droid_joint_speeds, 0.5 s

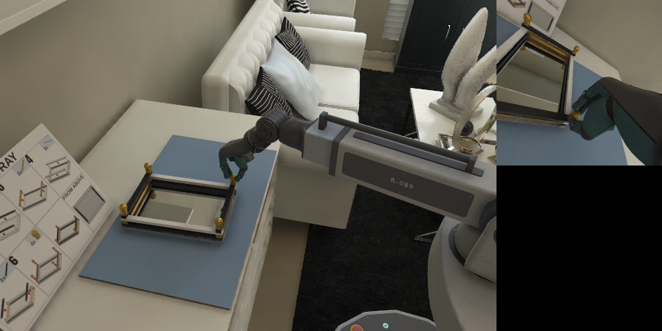R joints 17 86 54 3 -50 -2, 653 -141 91, 0 1 -100, 96 -27 0, 16, tips 15 31 122, 23 61 122, 6 61 123, -8 30 73, -17 31 65. Torso joints 614. Base. Camera 365 696 839, 22 -75 -63, -96 -29 2

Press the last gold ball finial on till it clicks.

[0.00, 0.01, 0.000, 0.00, -0.01, 0.00, 0.88, 0.000, -0.007, 0.003, -0.001, -0.002, -0.001, 0.001, 0.005, 0.002, 0.000, 0.000, -0.002, 0.001, 0.001, -0.002, 0.000, 0.000, 0.000, 0.000]
